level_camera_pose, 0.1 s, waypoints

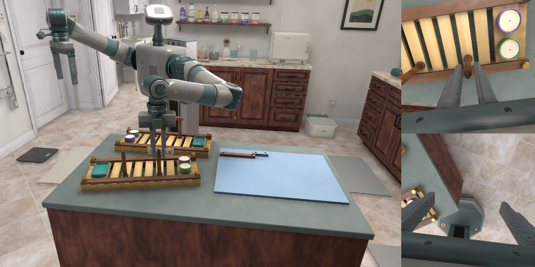R -596 318 1299, 0 100 0, -75 0 66, 128. L -145 515 963, 0 100 0, 99 0 12, 23. Base. Camera 636, 1 40 91, 100 -2 0
R351579575500600500425500566128 L464629491500600500599500512023 B500500500

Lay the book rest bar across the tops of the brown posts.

L465617492500600500599500512023
